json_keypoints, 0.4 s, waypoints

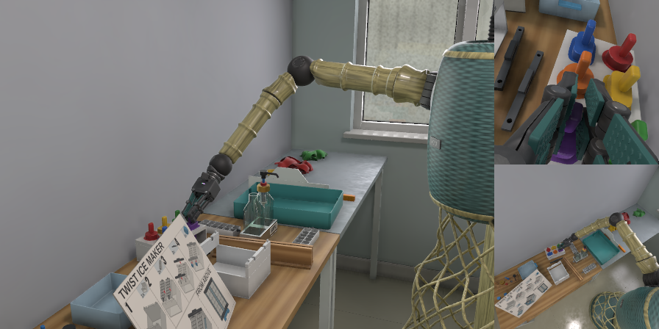R 916 -293 928, 52 64 -56, 78 -63 0, 11. Camera 907 1301 1545, -12 -96 -27, -99 12 -1
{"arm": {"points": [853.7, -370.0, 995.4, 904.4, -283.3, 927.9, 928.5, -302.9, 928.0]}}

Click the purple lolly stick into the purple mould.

{"arm": {"points": [855.1, -368.3, 995.7, 901.0, -278.6, 927.4, 933.7, -305.2, 927.4]}}
